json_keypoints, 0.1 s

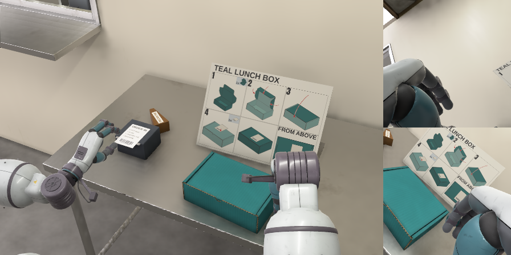R 620 -545 190, 4 1 -100, 98 20 4, 50, tips 21 23 153, 30 93 154, 6 93 155. L 757 30 135, 92 -9 -38, -38 3 -93, 30, tips 22 -33 153, 30 -83 154, 6 -84 154. Base. Camera -169 -669 1023, 73 33 -61, 38 -93 -5
{"right": {"points": [615.5, -545.8, 310.3, 585.9, -551.4, 189.0, 654.0, -537.6, 191.7], "thumb": [21.4, 23.0, 153.5], "index": [30.3, 92.8, 154.4], "middle": [5.9, 93.2, 154.6]}, "left": {"points": [646.8, 41.2, 180.2, 747.8, 30.7, 111.7, 766.6, 29.2, 157.6], "thumb": [21.7, -33.1, 152.9], "index": [29.6, -82.8, 154.3], "middle": [5.8, -83.6, 154.5]}, "base": [0.0, 0.0, 0.000]}

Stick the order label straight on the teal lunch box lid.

{"right": {"points": [615.8, -545.9, 310.0, 586.1, -551.4, 188.8, 654.1, -537.7, 191.4], "index": [29.7, 92.6, 154.3]}, "left": {"points": [647.5, 40.4, 171.9, 749.7, 29.8, 105.0, 767.8, 28.4, 151.7], "thumb": [21.8, -32.8, 152.9], "index": [29.6, -83.0, 154.3], "middle": [5.8, -83.3, 154.8]}, "base": [-0.1, 0.0, 0.000]}
